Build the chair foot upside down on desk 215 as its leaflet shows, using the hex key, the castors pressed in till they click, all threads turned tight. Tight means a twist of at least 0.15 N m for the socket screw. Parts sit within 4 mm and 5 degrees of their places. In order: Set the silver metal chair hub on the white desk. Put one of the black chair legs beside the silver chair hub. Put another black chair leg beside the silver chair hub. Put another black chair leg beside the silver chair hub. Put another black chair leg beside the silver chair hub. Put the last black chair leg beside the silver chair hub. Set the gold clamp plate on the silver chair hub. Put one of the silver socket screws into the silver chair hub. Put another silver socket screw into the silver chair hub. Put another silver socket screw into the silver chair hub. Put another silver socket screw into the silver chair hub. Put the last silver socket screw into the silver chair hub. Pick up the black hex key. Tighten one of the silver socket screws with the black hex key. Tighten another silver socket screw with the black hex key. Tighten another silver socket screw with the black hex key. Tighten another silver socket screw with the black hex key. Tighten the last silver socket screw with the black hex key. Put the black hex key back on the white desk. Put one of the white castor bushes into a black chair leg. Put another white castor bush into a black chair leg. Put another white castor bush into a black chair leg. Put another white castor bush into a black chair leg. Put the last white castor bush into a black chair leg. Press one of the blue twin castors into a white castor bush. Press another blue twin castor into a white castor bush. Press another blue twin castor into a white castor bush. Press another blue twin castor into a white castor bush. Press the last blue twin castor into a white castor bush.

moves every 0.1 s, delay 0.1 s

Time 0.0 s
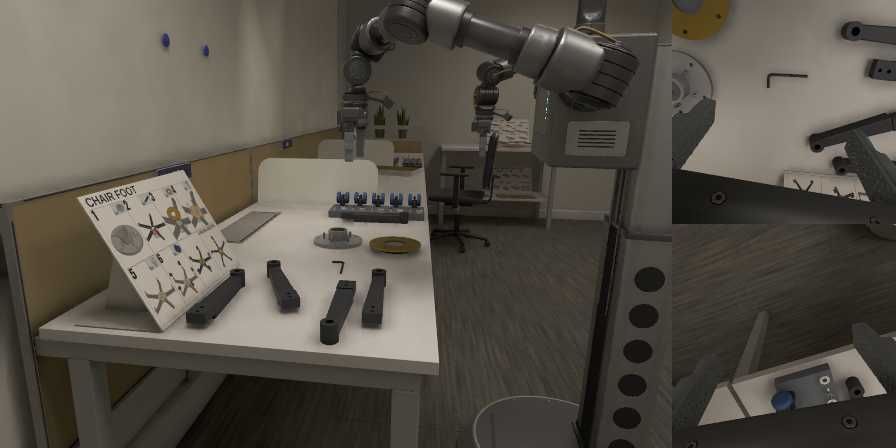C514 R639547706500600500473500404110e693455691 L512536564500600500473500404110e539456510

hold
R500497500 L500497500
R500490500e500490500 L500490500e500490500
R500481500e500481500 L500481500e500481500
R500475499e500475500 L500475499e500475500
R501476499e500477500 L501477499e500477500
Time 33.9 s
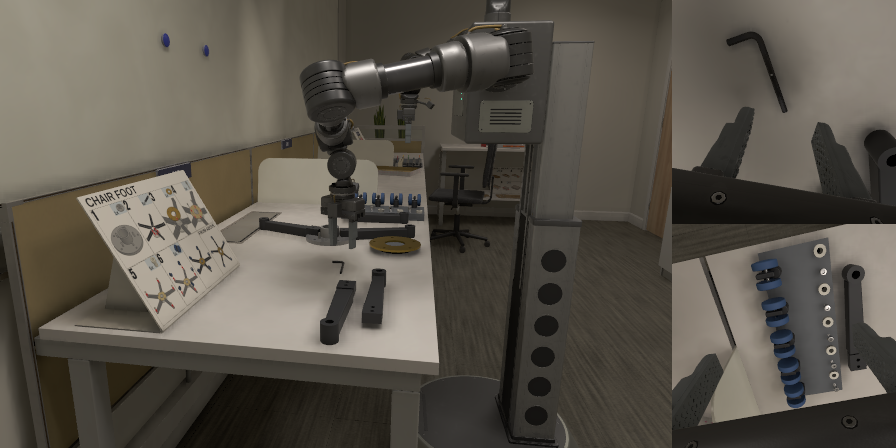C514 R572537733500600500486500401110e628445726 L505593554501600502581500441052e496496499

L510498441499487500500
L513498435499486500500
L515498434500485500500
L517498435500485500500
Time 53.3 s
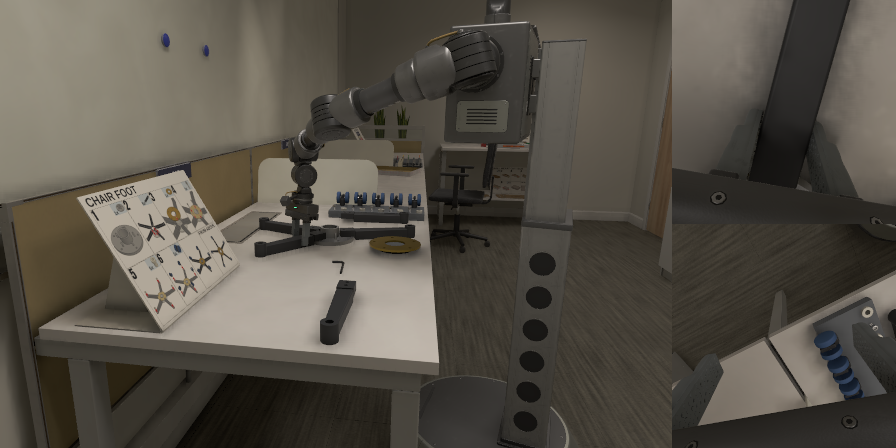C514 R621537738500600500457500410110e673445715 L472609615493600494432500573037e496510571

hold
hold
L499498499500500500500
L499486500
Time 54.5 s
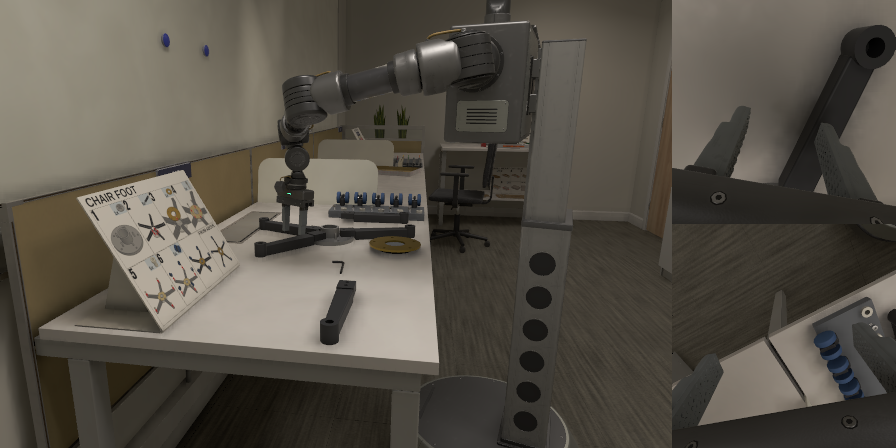C514 R621537738500600500457500410110e673445715 L469594591494600496423498563056e481500544

L508498424501488498500
L512498426501488499500
L516498426502488499500
L520498428501489499500
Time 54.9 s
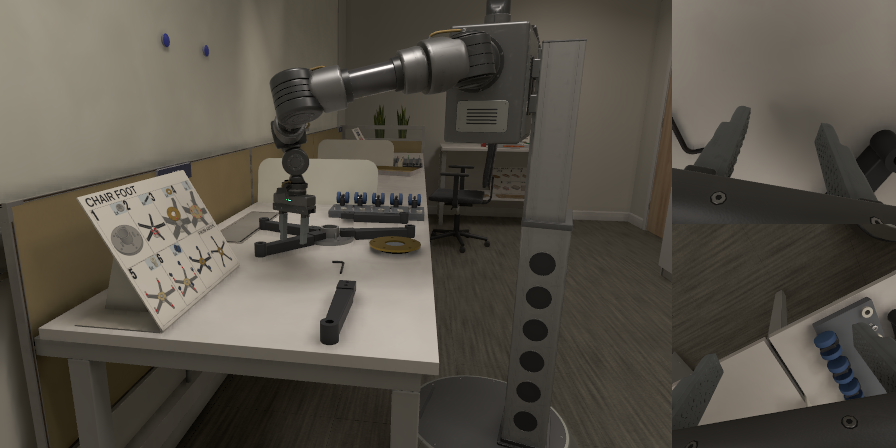C514 R621537738500600500457500410110e673445715 L472593563496600497414498550056e479498514

L522498428501489499500e518492428
L526498429501490498500
L529498430501490498500
L532498432501490498500
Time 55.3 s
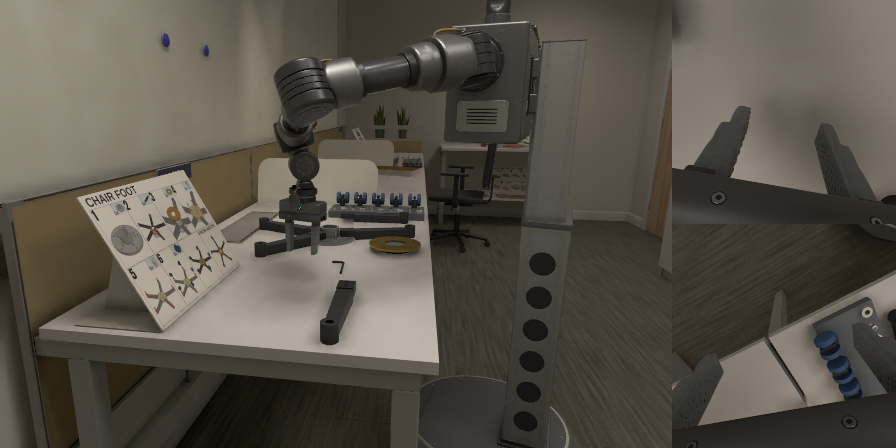C514 R621537738500600500457500410110e673445715 L480592535498600498407498538056e485496486

L533498433501490499500
L536498434501490499500
L538498435501490499500
L537498440500491499500
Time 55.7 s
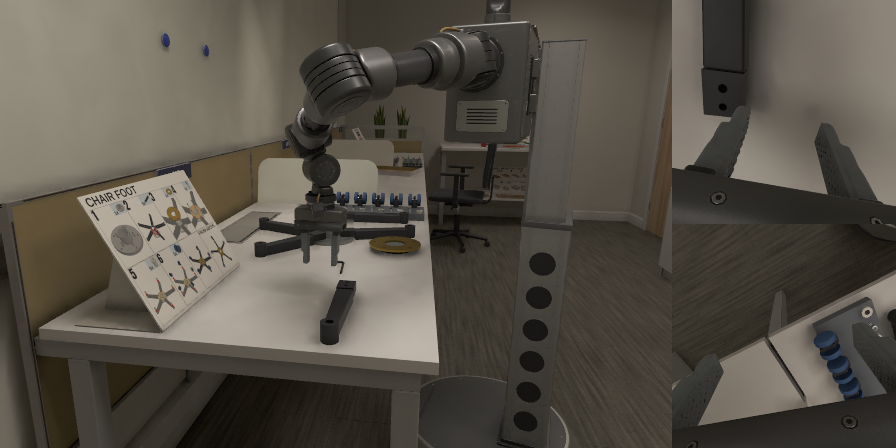C514 R621537738500600500457500410110e673445715 L493591510499600500403499525056e500493461

L532498450500493499500
L520499469
L509500487
hold
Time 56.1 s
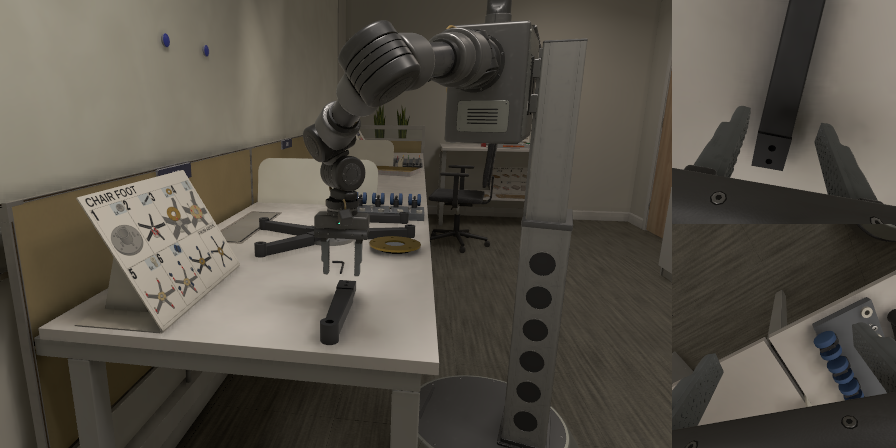C514 R621537738500600500457500410110e673445715 L503591494500600500402500517056e516487445

hold
hold
L500512499500499500500
L500524499
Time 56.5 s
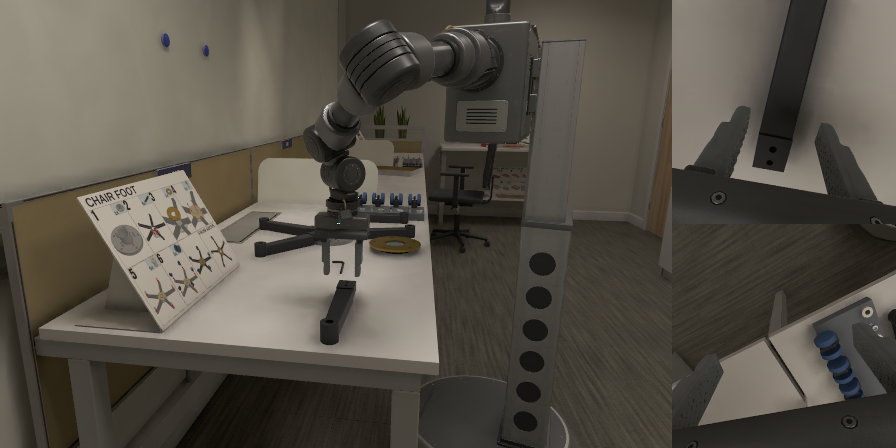C514 R621537738500600500457500410110e673445715 L503591494500600500402500517056e517487444

L500532500
L499531500
L500530500
L500528499
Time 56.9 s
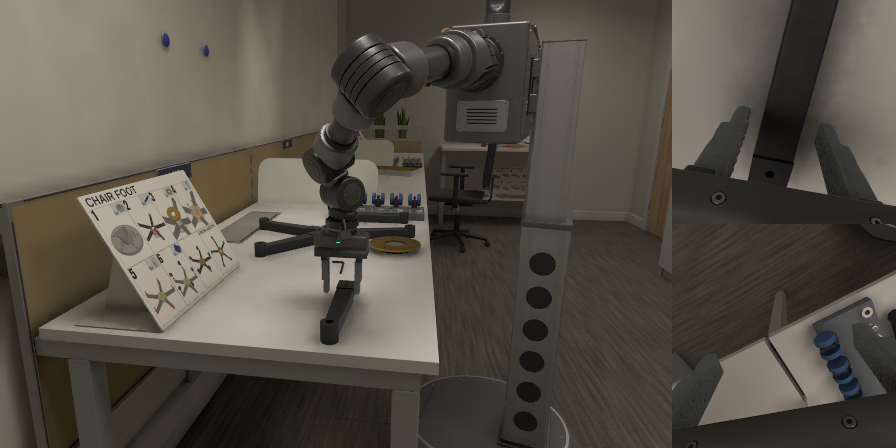C514 R621537738500600500457500410110e673445715 L503602493500600500401500517056e514492447

L500520500
L500510500
hold
L500500500
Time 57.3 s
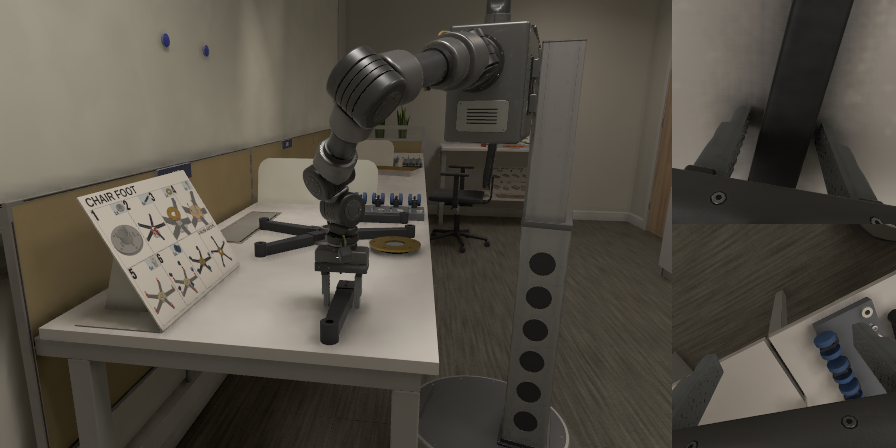C514 R621537738500600500457500410110e673445715 L503609493500600500401500517056e512496450

L500500500500500500460
L500500500500500500460
L500500500500500500460
L500500500500500500460
hold
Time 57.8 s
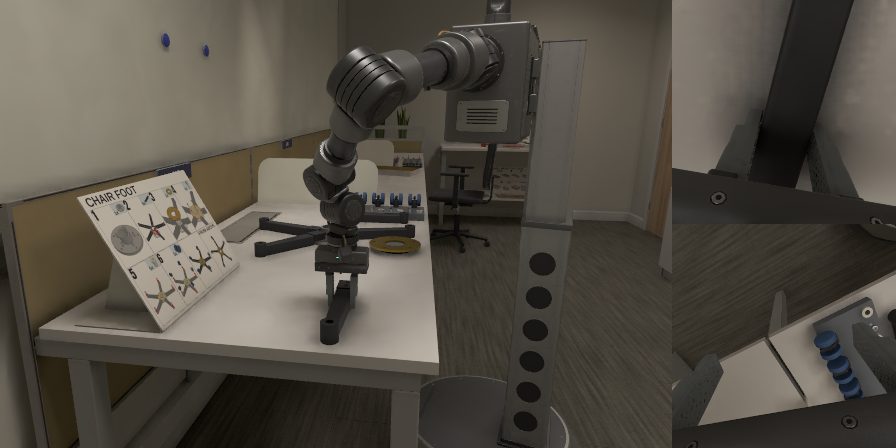C514 R621537738500600500457500410110e673445715 L503609493500600500401500517037e512496450

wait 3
L500497500
L499493501
L496489505
L493487513501498501500
L484486531501496501500
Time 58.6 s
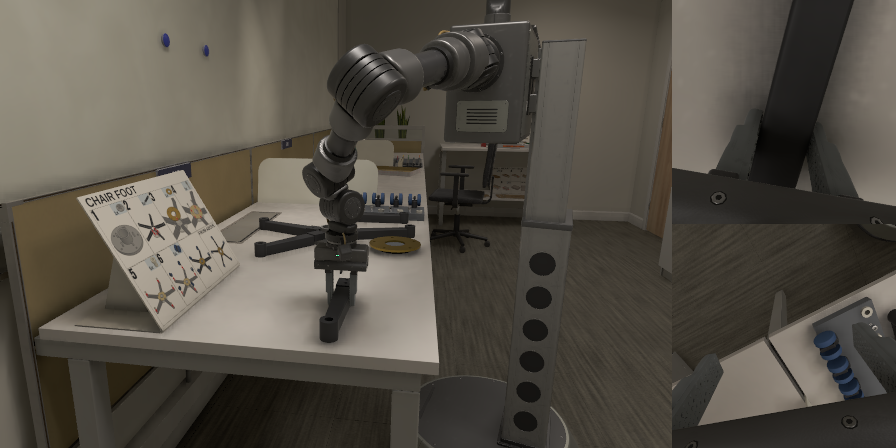C514 R621537738500600500457500410110e673445715 L503607494500600500401500516037e512495449

L476486548502493501500e471507529
L469488561502492501500e462510540
L469490565502491501500e461511546
L472491567503491501500e464511549
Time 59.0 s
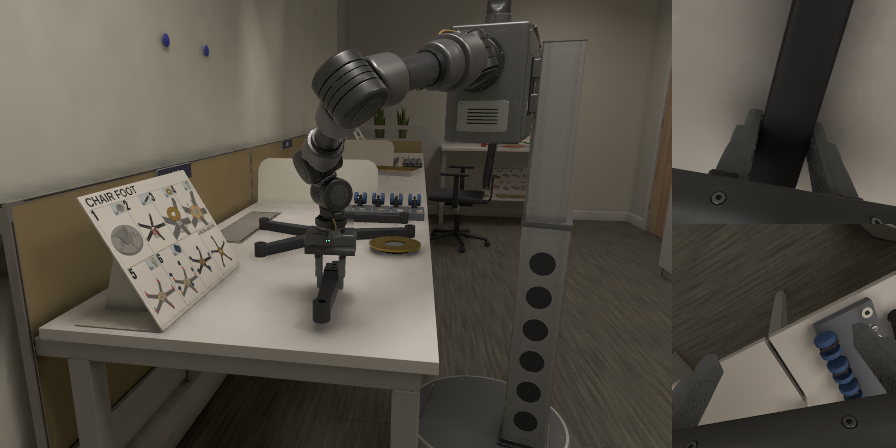C514 R621536738500600500457500410110e673445715 L495603509499600503400499509037e504497458

L476491568503491501500e466509551
L479491569503491501500
L482491569503491501500
L485491571503490501500
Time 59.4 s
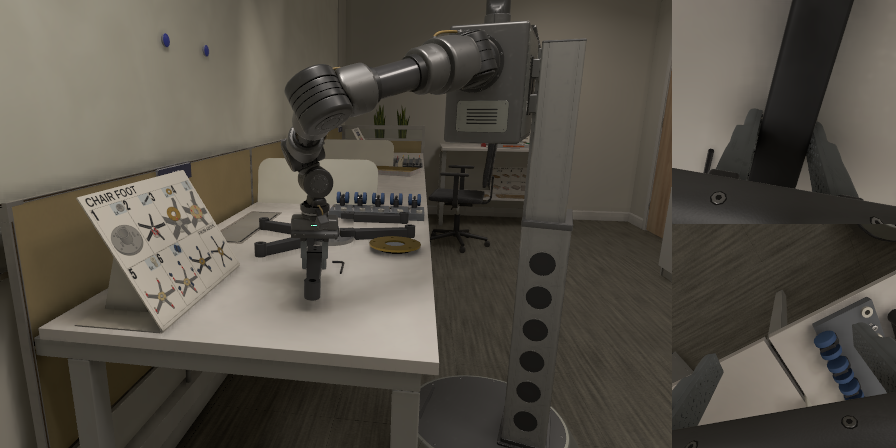C514 R621537738500600500457500410110e673445715 L486600534497600506400498496037e491501477

L489491571503490501500
L493490571504489501500
L497489571504489501500e486503559
L502490570504489501500e490503560
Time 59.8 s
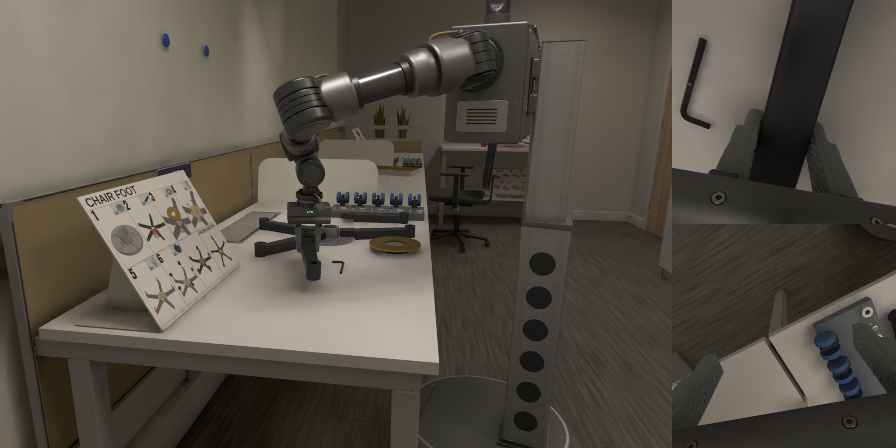C514 R621537738500600500457500410110e673445715 L481597561495599510402497483037e483504498

L506490572504489501500e493502562
L512490571504489500500e498504561
L516490568504490500500e501503559
L518491559504491500500
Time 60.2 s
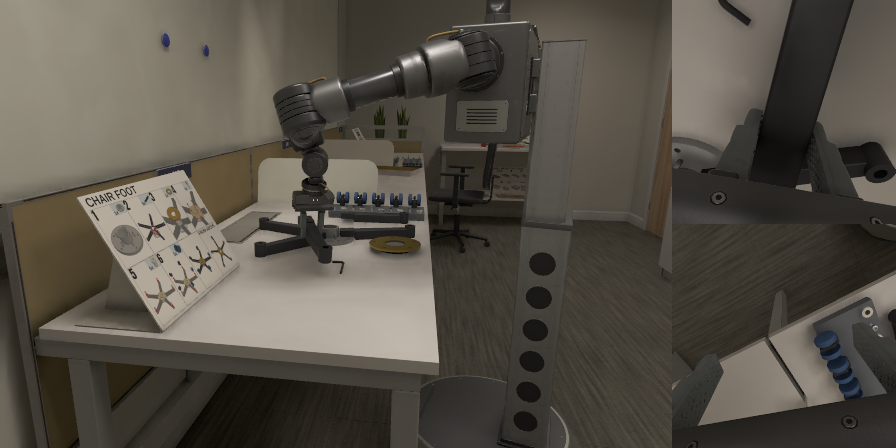C514 R621537738500600500457500410110e673445715 L483593588493599515405498468037e480505521

L517492549503492500500
L511495529
hold
L501499501
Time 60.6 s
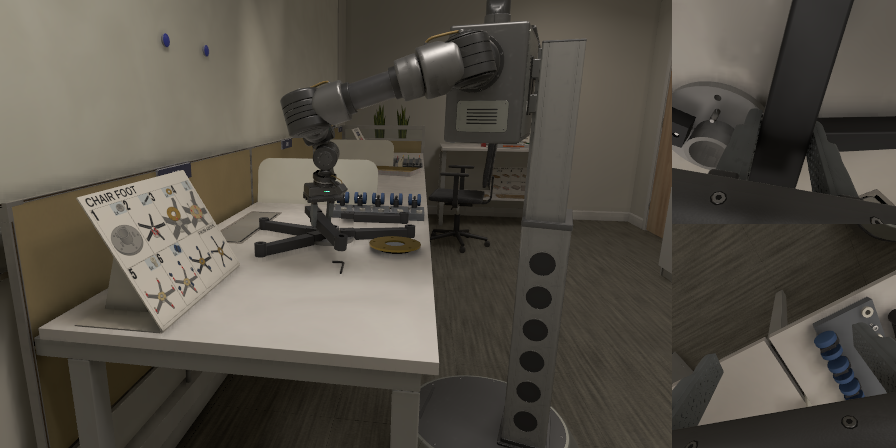C514 R621537738500600500457500410110e673445715 L489591607492598518409500458037e482507538

hold
hold
hold
L509502500498500499500
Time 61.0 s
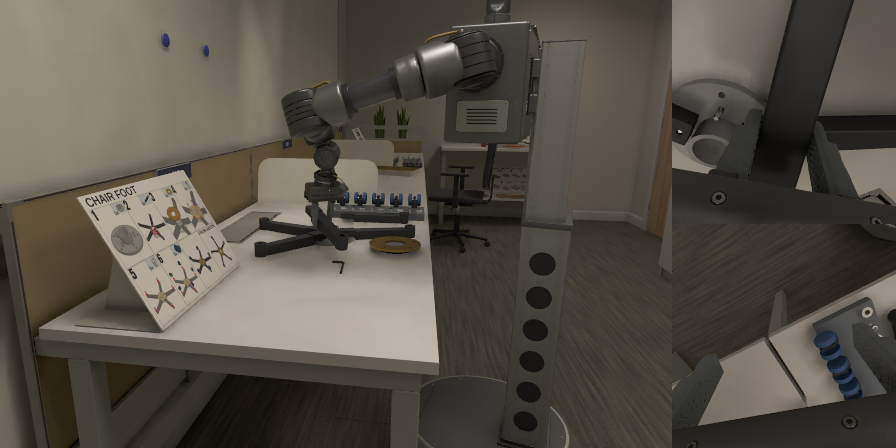C514 R621537738500600500457500410110e673445715 L489591608492598518409500458037e482507538

L519505500495500497500e502496517
L532509501491500496500e505491532
L538511501489500495500e507487541
L537513502489500495500e510494539
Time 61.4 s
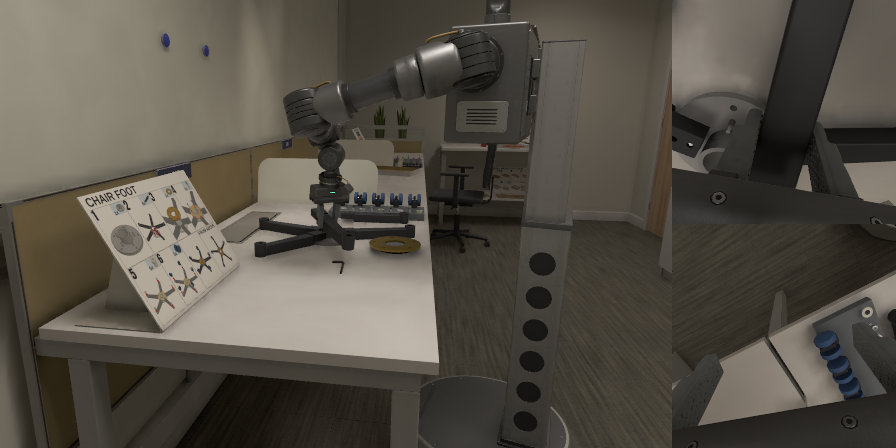C514 R621537738500600500457500410110e673445715 L495593608494599513409500458037e483506544

L531515501491500496500e510498531
L520516500494500497500e509500523
L511516499e507502515
L504514499
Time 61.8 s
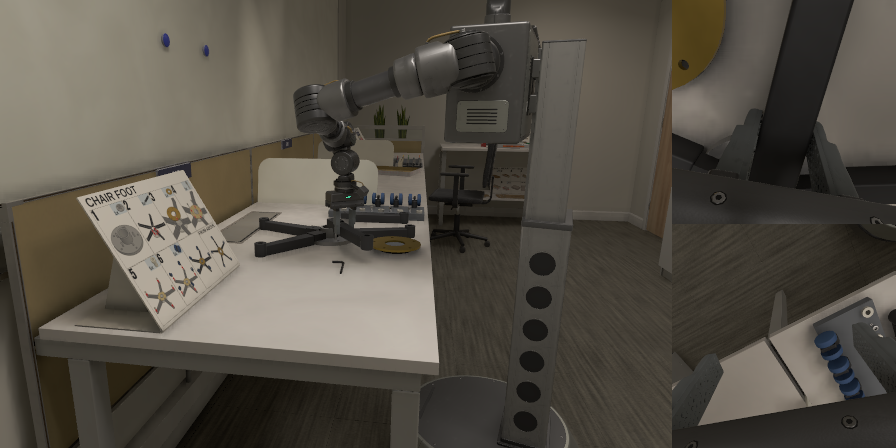C514 R621537738500600500457500410110e673445715 L507599609499600501409500458037e487505557

L502511500
L500509500
L500509500499500500500
L500511499
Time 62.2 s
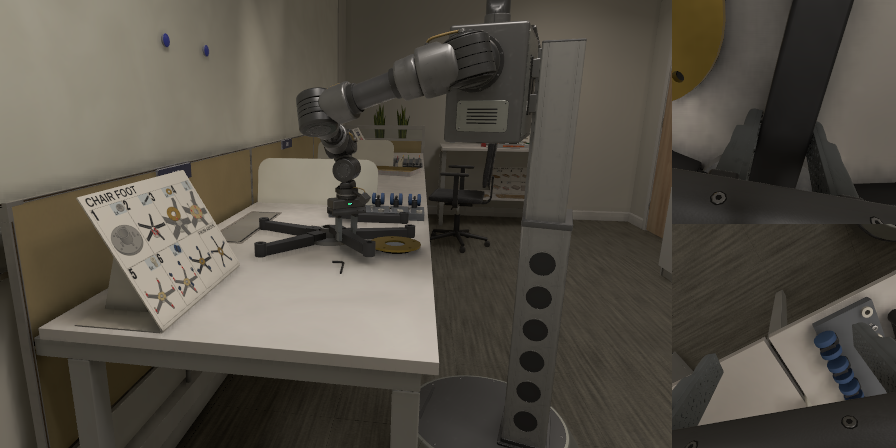C514 R621537738500600500457500410110e673445715 L508604608500600501409500458037e488507558

L501512500
L500511500
L501507500
hold
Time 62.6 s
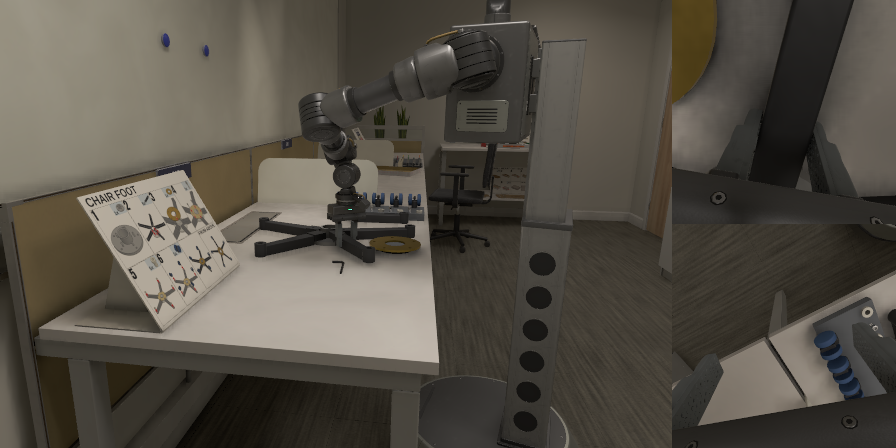C514 R621537738500600500457500410110e673445715 L508608608500600500409500458037e490510559

hold
hold
L500501500500500500513
hold
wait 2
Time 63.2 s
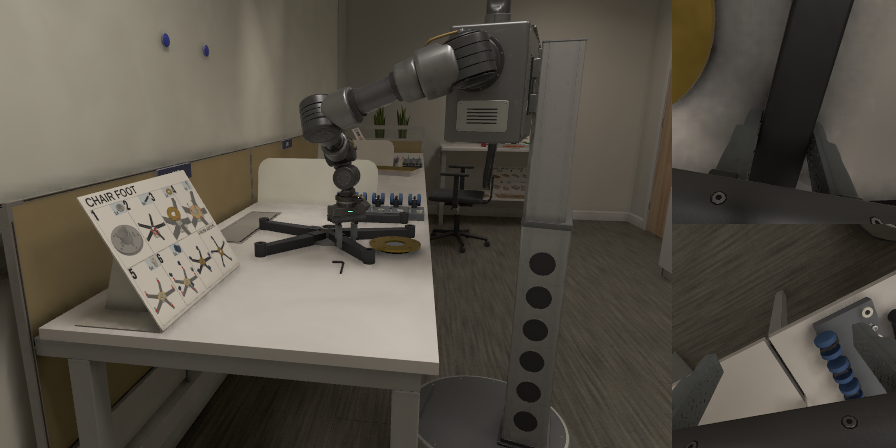C514 R621537738500600500457500410110e673445715 L508609608500600500409500458037e490510559

hold
hold
L500492499
L500478499
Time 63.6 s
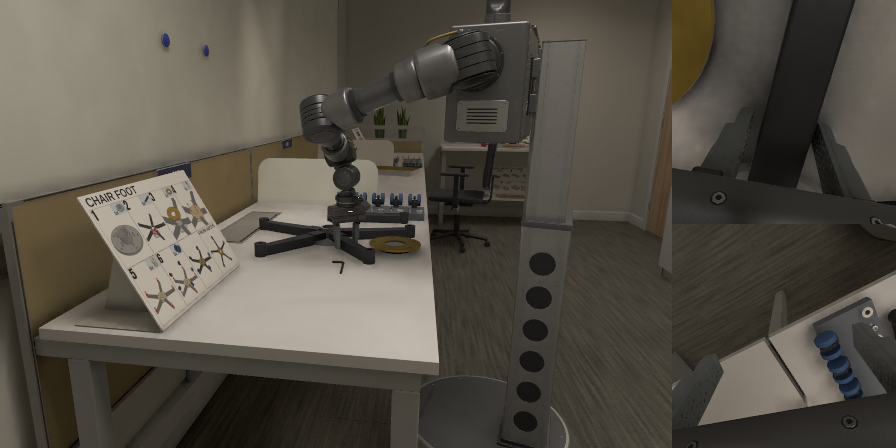C514 R621537738500600500457500410110e673445715 L508609608500600500409500458050e490511559

L498465496501501500500
L495460489500502500500e485471487
L489456478500505500500e481461479
L483448467500507500500e478447470
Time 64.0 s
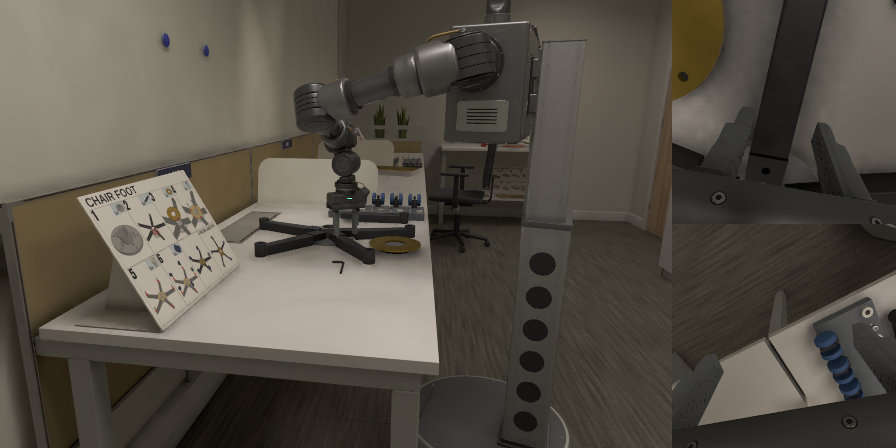C514 R621537738500600500457500410110e673445715 L507597606500600500408500460050e487504556

L480443459500509500500e479444461
Re500500500 L478440455499510500500e482439456
L479441455499510499500e488439453
L478441455499510499500e493441449
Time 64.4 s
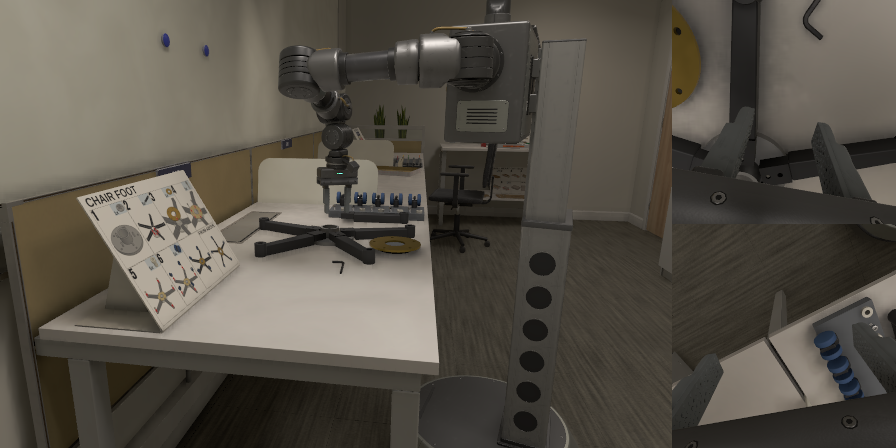C514 R621537738500600500457500410110e673445715 L500575591499600501404499471050e479484543

L479441456499510499500e499444448
L478440455499510500500e505441446
L478441455500510500500e511445445
L478441455500510499500e515453441
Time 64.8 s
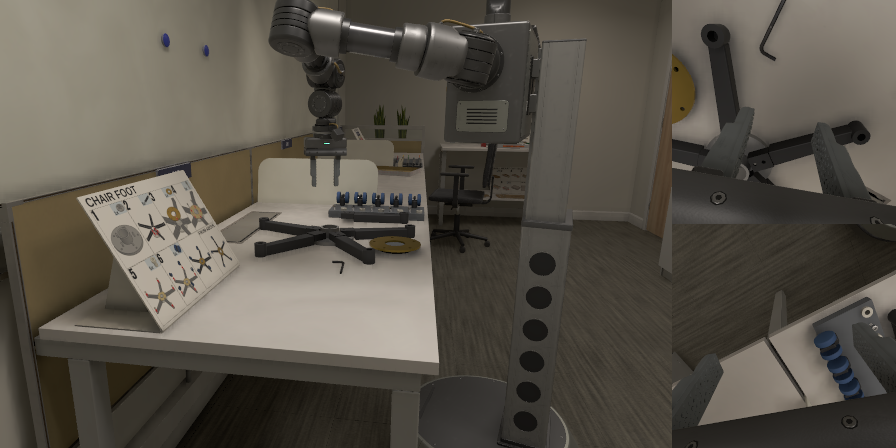C514 R621537738500600500457500410110e673445715 L492553575499600500401499483050e478462523

L480445458499510499500e519457448
L482451463499509499500e521460458
L487466474499506500500e517471472
L493482487
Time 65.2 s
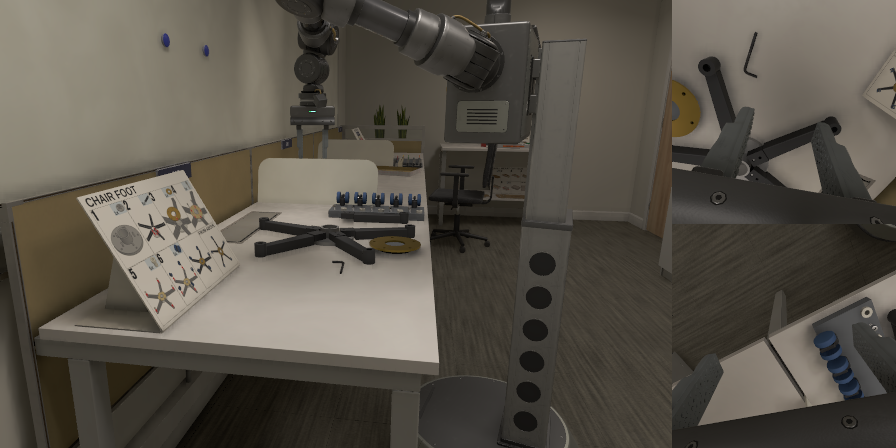C514 R621537738500600500457500410110e673445715 L484533560500600501400500496050e484445504

hold
hold
L499500500
B500500501
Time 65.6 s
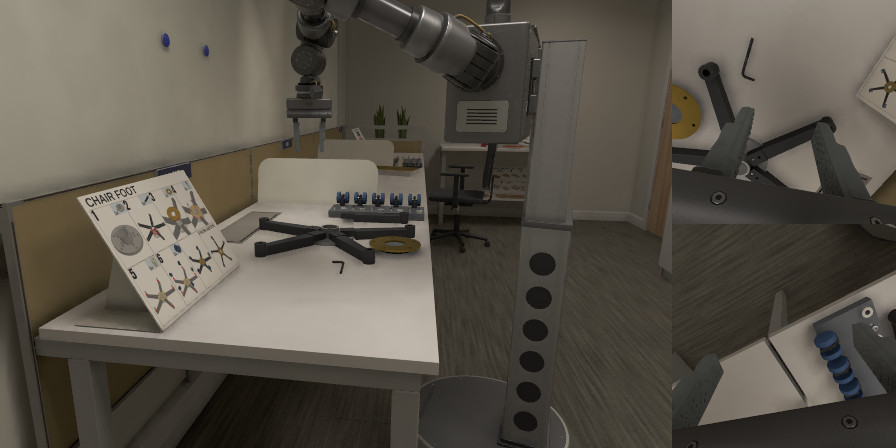C514 R621537738500600500457500410110e673445715 L483531558500600500400500497050e487441500

B500500511
B500500529
R498500500 L500500499 B500500547
R497499499 L499501498 B500500557
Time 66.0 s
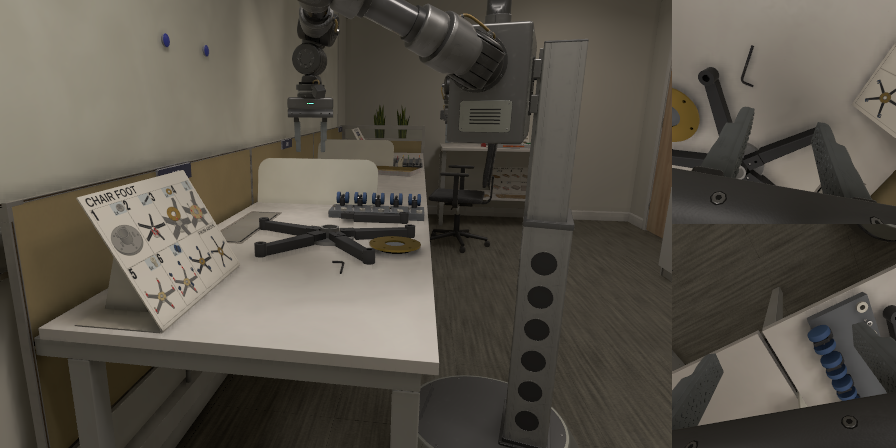C514 R613537738500600500462500407110e668445717 L485531551500600500400500492050e489441496

L499501497 B500500555
B500500546
B500500527
R502501501
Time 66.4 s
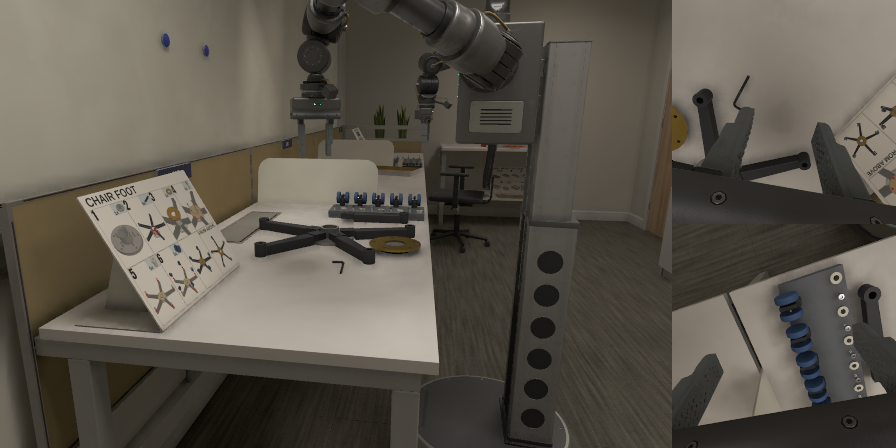C514 R588536736500600500476500403110e646445724 L489531532500600500403500477050e502441477

R503501502 L501499503
hold
L499500501
hold
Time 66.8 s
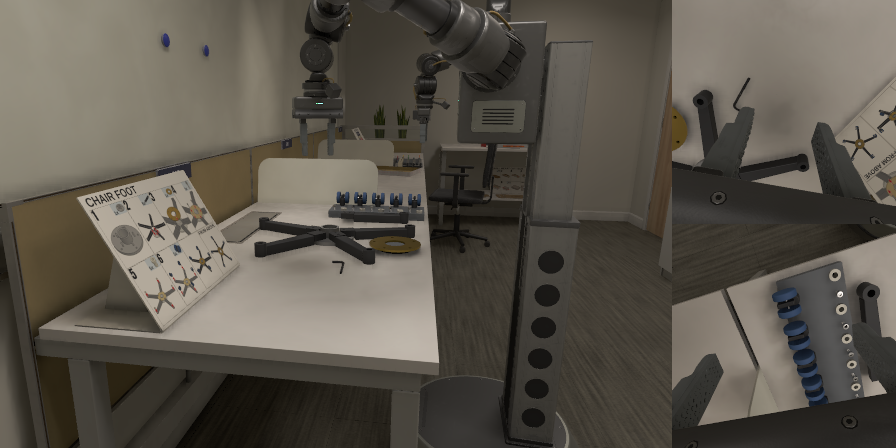C514 R588537736500600500476500403110e643445724 L489531532500600500403500477050e504441476

hold
hold
hold
hold
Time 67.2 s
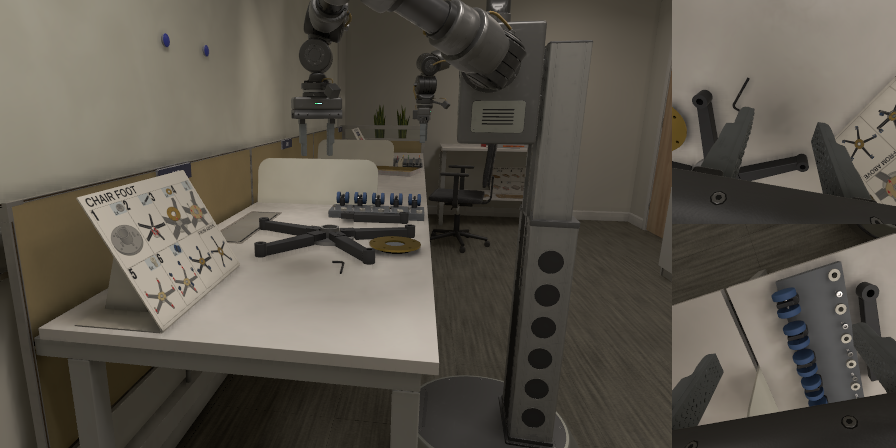C514 R588537736500600500476500403110e643445724 L489531532500600500403500477050e504441476

R499502499
R498508498498502501500
R496518495497503502500e500520507
R493529493495505502500e500531511
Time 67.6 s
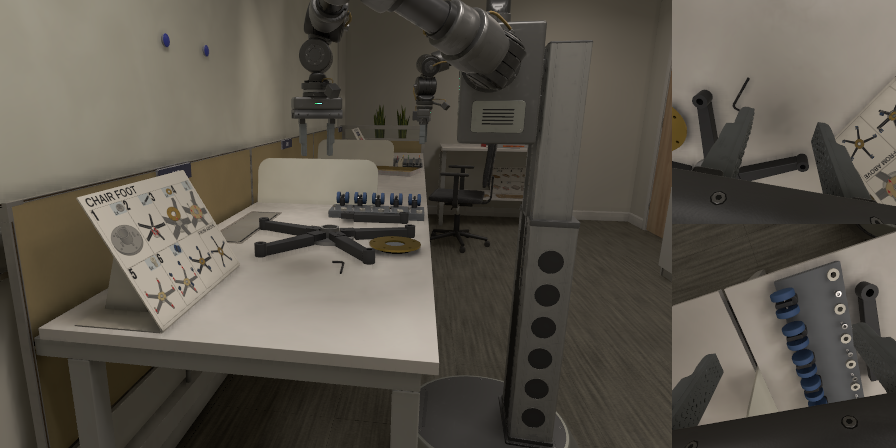C514 R588538735500600499475498403110e643445724 L489531532500600500403500477050e504441476

R487539489493506503500e495542514
R481547484491506502500e489549516
R473550478491505502500e482554516
R465553471492504501500e470558515
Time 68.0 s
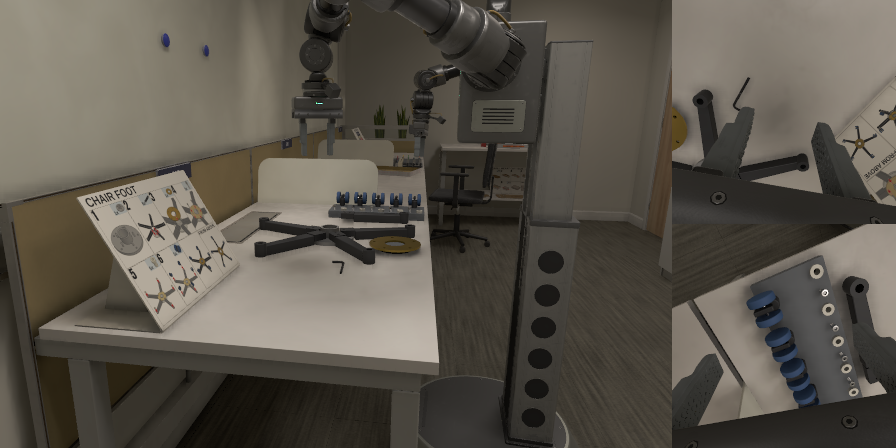C514 R582553731496599489468488406110e642460729 L489531532500600500403500477050e504441476

R458553466493502500500e461555513
R452550462494500499500e451553511
R448543461496498499500e443544507
R445535463500495499500e435535502
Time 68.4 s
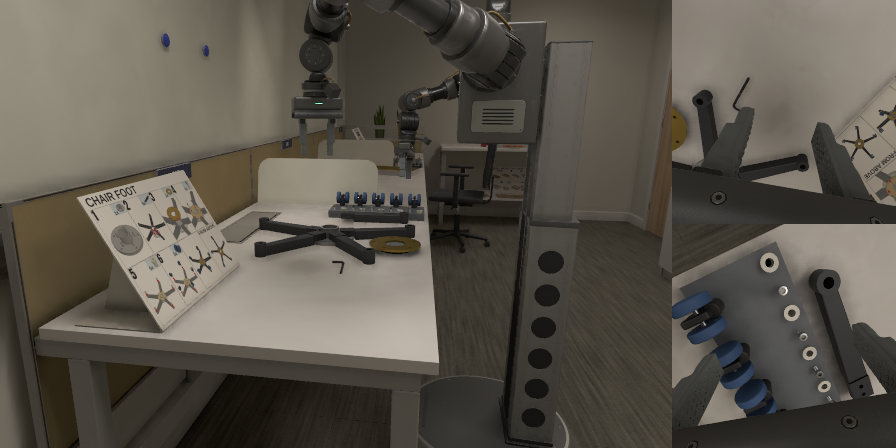C514 R566573718496598480466480408110e628481734 L489531532500600500403500477050e504441476

R445527466503494499500e431524498
R447520470506493498500e431515494
R451512477508493499500e435505491
R455505484510493500500e440496489
